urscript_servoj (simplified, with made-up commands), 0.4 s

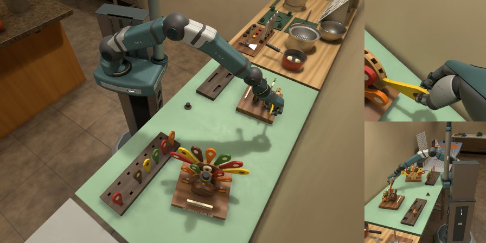R joints -89 56 65 16 13, 52 759 138, -14 10 -99, 20 98 7, 3, tips 16 39 124, 22 57 126, 4 57 125. Torso joints 728. Base. Camera 801 528 920, -58 -16 -80, -27 96 1
servoj([-1.5512, 0.9849, 1.1390, 0.2872, 0.2298])
rq_move(248)
set_thumb([0.016, 0.039, 0.124])
set_index([0.022, 0.057, 0.126])
set_middle([0.004, 0.057, 0.125])
set_torso([0.728])
set_base([0.000, 0.000, 0.0000])

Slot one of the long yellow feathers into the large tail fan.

servoj([-1.5625, 0.9990, 1.1246, 0.2878, 0.2380])
rq_move(255)
set_thumb([0.019, 0.058, 0.117])
set_index([0.021, 0.046, 0.122])
set_middle([0.004, 0.051, 0.122])
set_base([0.000, 0.000, 0.0001])
